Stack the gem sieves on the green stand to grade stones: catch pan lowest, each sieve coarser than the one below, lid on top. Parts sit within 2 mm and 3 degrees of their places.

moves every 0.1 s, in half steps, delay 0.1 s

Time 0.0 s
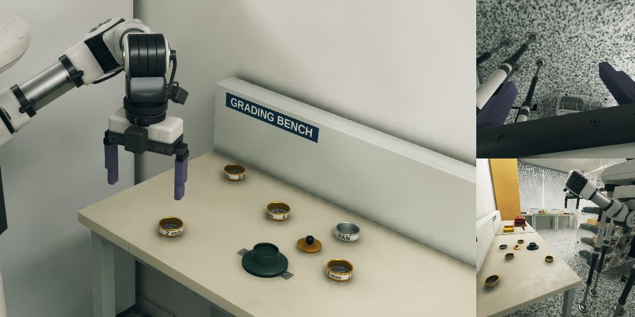C527 R468664536501600500594499465110e444632619

hold
B501498500
B502493500
B504486500
B506478500
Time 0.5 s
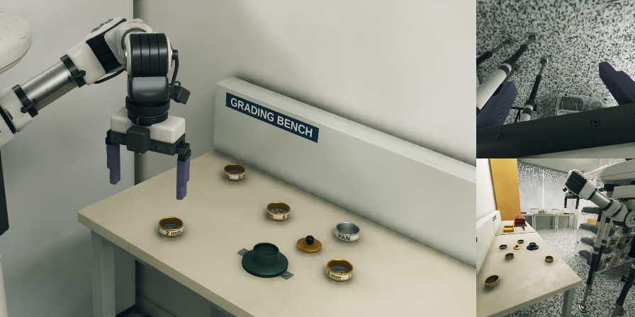C527 R470664536501600500594499465110e445632619

B507472500
B508467500
B510464500
B511461501
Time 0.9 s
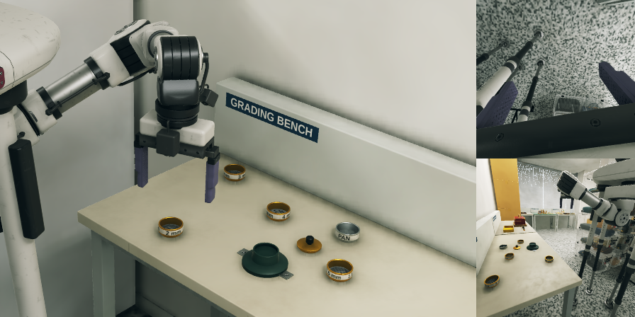C527 R483664534501600500594499465110e456632618

B511460501
B511460500
B510461500
B510464500
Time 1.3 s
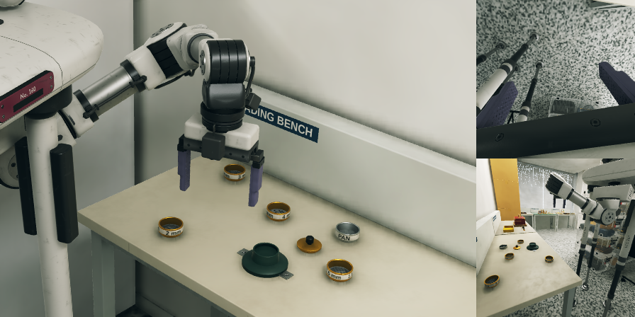C527 R501664533501600500594499465110e474632617

B509469500
B507474500
B505480500
B503487500
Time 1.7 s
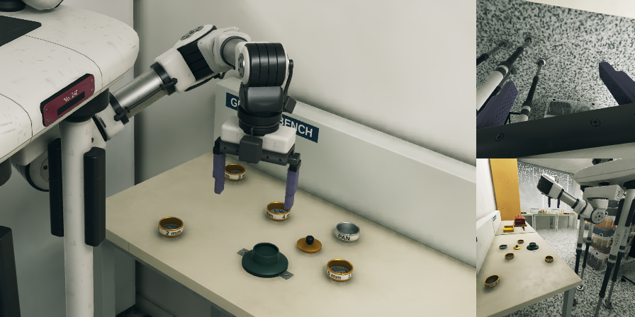C527 R514664532501600500594499465110e488632615

B502494500
hold
hold
hold
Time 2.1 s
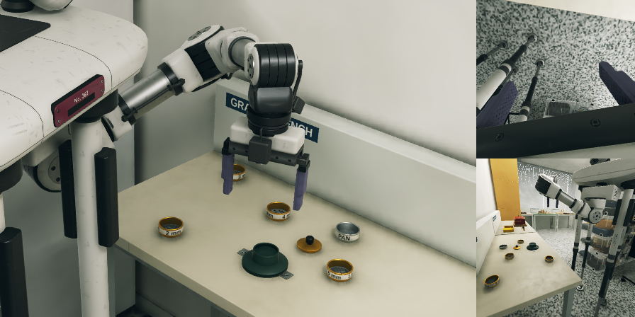C527 R516664532501600500594499465110e492632615

hold
R502508519
R502516541497498501500
R502528568495496502500
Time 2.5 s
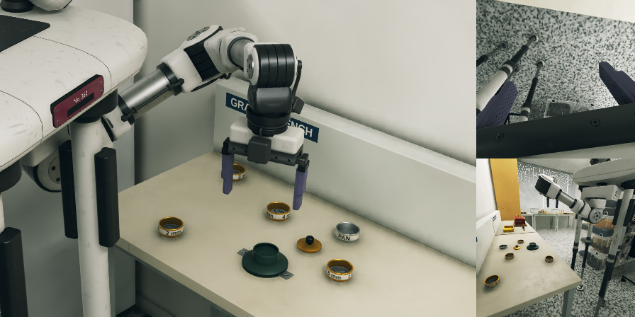C527 R517665534501600500594499465110e491633616

R502536588495496502500
R503538597495496502500
R503540599495496502500
R503540599495496502500e431526577
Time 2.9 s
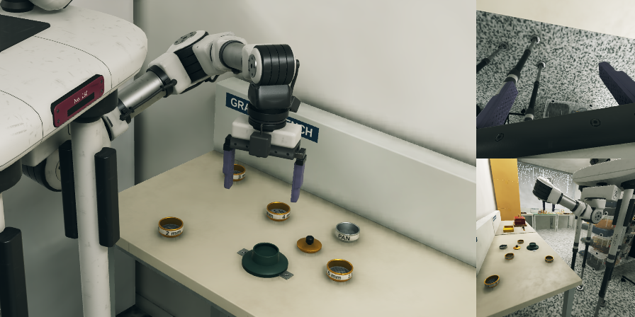C527 R518672553500600495595499468110e484641632

R503540599495496502500e425522572
R503538599495494502500e426528564
R503540599494494504500e422518555
R504540600494494504500e423518549
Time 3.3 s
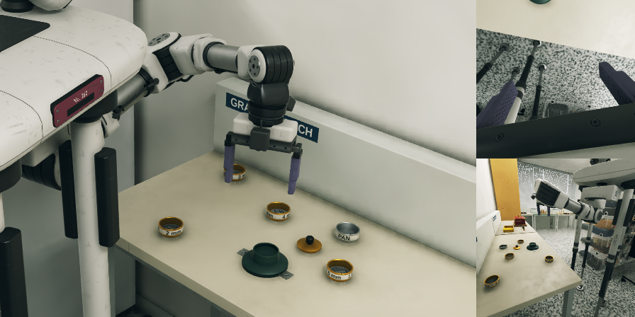C527 R518681574499600491596499472110e469648648

R504540600495496502500e432532543
R505540598495496502500
R505542598495494502500
R503542599495494502500
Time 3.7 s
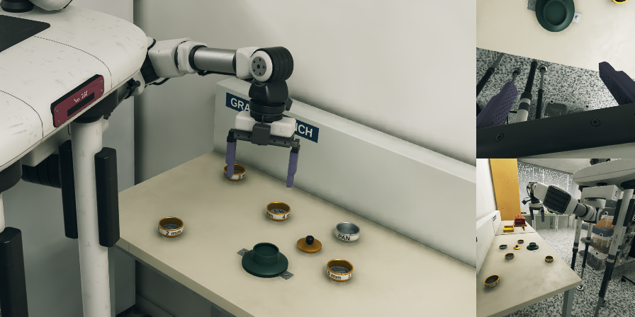C527 R519690596497599486597499475110e454654658

R503540597495496502500e441512520
R503536590495496502500e449498513
R503530580497496501500
R502524559497498501500
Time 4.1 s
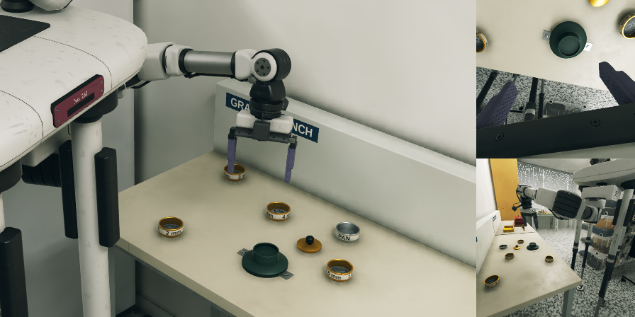C527 R520698616496598482598500479110e442659662

R503516539497498501500
R502508519
hold
R500500500
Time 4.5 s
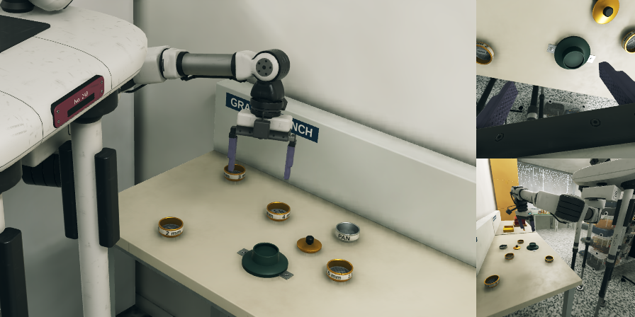C527 R520701623496598480598500480110e439662663

hold
R502500501500500500463
R513504502503502499500
R529512505504506500500
R556522509505508498500
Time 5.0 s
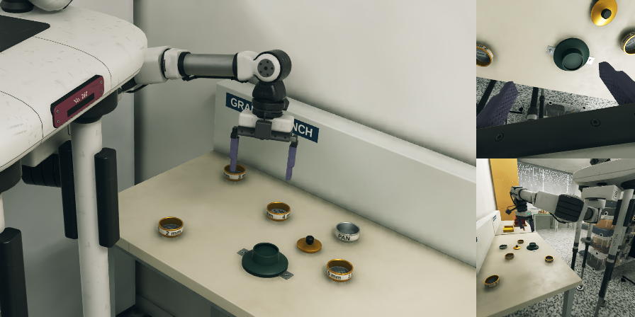C527 R522701624496598481598500479110e439662663

R575532515505510498500
R586538515506512496500
R590540517508512497500
R591542518509512495500
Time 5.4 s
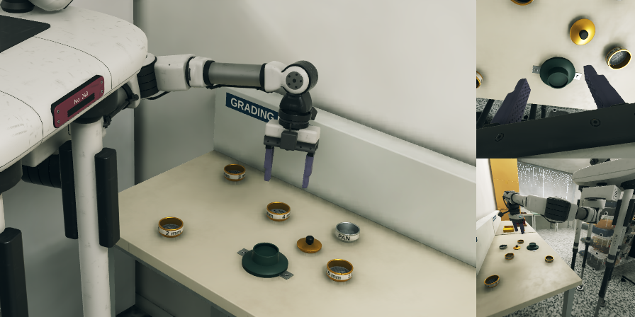C527 R538708627496599485596500471073e452663660

R591542518509514495500
R590544517509514495500
R590548517509514495500
R588552516509514495500
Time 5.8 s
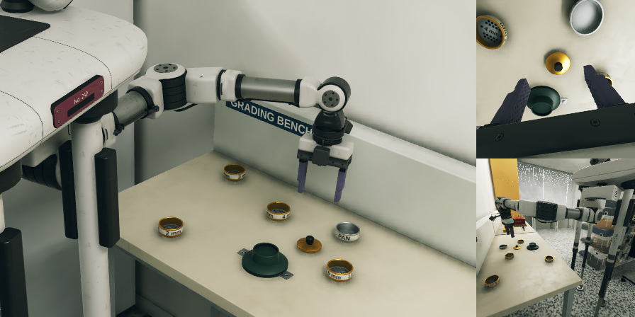C527 R557717630497600491592499462073e468666652

R582554515509512495500
R569552514508512497500
R555552511508512497500
R534544508506510496500
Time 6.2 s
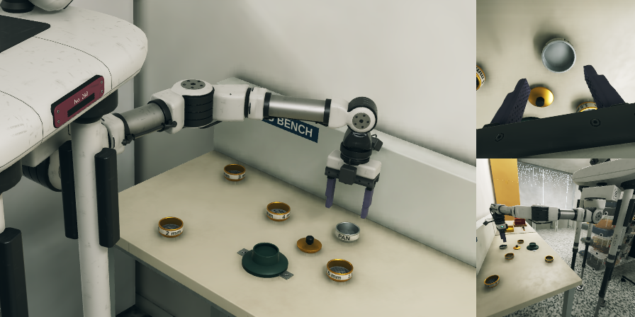C527 R573728633498600497588500453073e483670641

R518530504506506496500
R505516503504504497500
hold
hold
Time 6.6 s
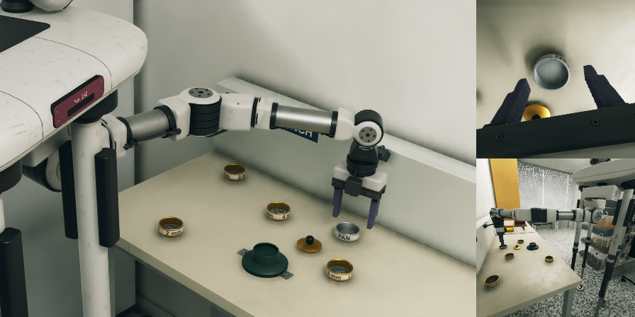C527 R577734634500600500586500449073e487673638

hold
R495516502
R490534502
R490542502
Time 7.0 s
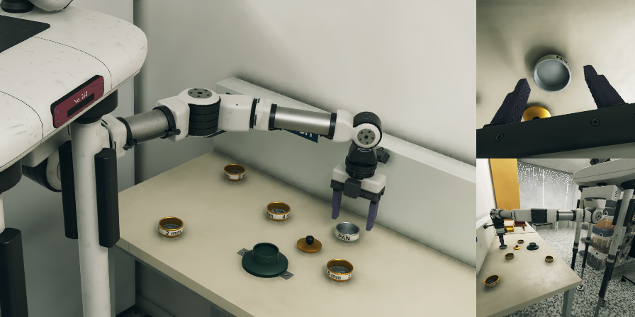C527 R576736634500600500586500449073e486674638

R493534501500500500473
R497522501
R500510500
hold
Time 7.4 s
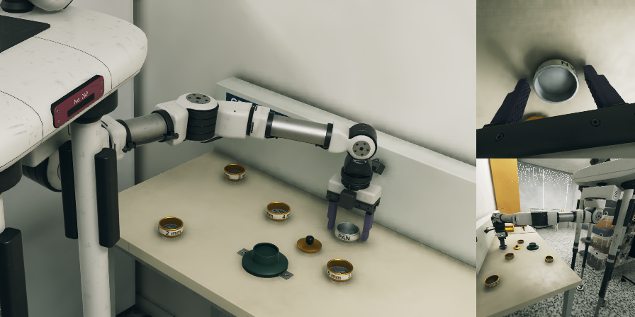C527 R575742635500600500586500449072e485677639

hold
hold
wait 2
R495478497500498500500
R485456490500496500500
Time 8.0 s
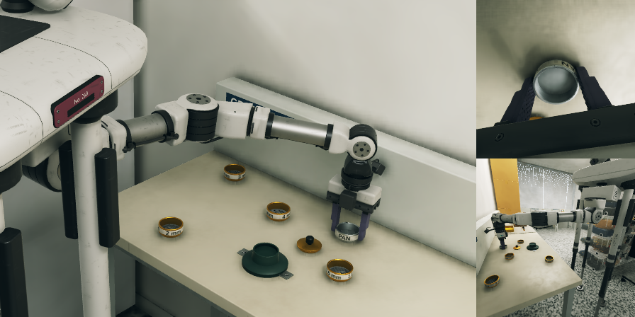C527 R575743635500600500586500449055e485678639

R463440475500494500500
R440438459500494500500
R423448449500492500500
R412462443497492501500
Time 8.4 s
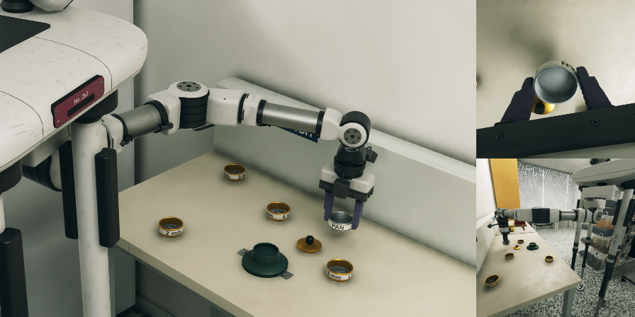C527 R568732630500600501588500453055e478672645

R407474439497492501500
R406484438499492502500
R406492438499492502500
R407500439499492502500
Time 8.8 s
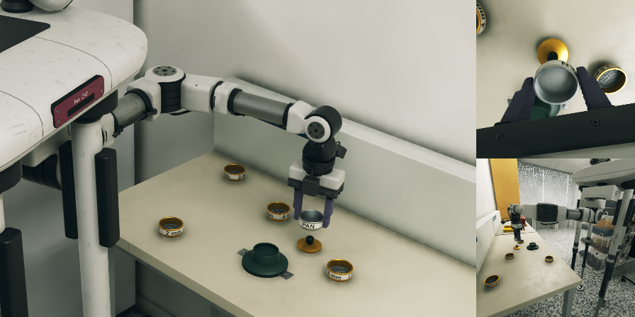C527 R549726617501600501591500458055e466668654

R415510443499492502500e462508519
R426518450497492501500e468518515
R451522465497494501500
R474522481500496500500
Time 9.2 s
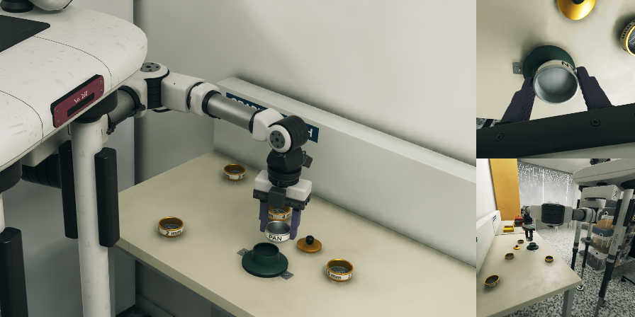C527 R531728606500600500593500463055e457669658

R488516492
hold
hold
hold
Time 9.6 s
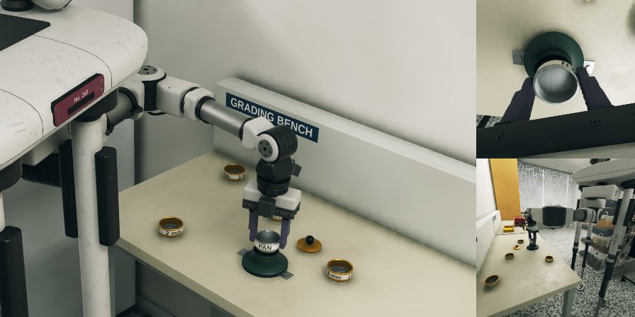C527 R527731603500600500594500465055e456670659

R499500502
R498504504
R497506505
R498508504
R500508500
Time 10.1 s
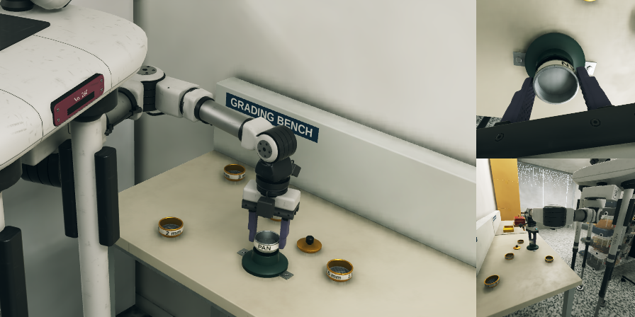C527 R527732604500600500594500465055e455671659

R500508500
R500508500
R498510499
R498510499
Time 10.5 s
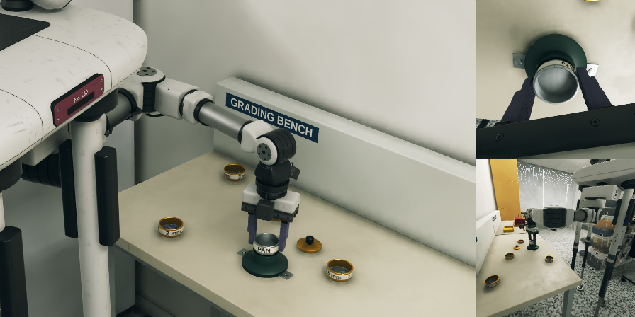C527 R527734604500600500594500465055e455671659

R501508498
R499510497499500502500
hold
hold
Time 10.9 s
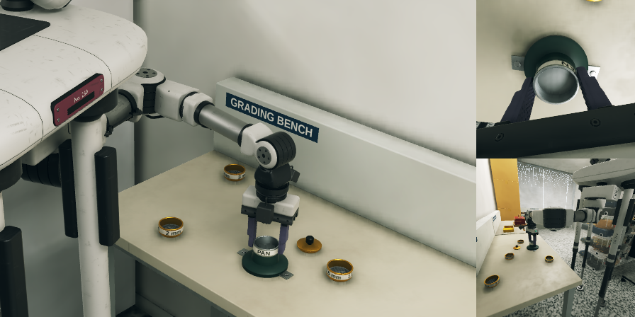C527 R527735604500600501594500465055e455672659

hold
R501504498
R501506498
hold
hold
R500500500500500500500
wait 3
R500500500500500500518
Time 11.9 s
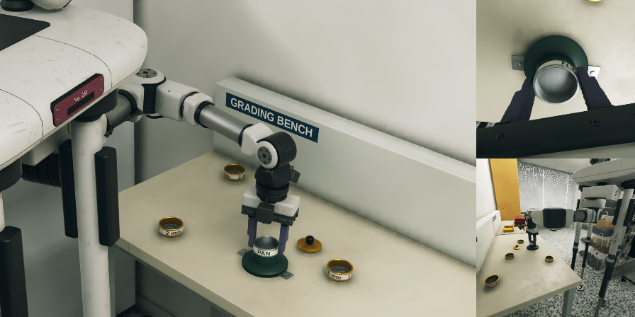C527 R527735604500600501594500465055e455672659

hold
hold
hold
hold
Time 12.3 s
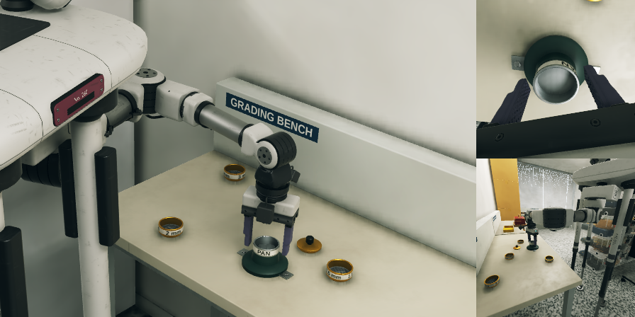C527 R527735604500600501594500465073e455672659

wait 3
R500494500
R500484500
R501466498498500499500
R505450498
R516436499
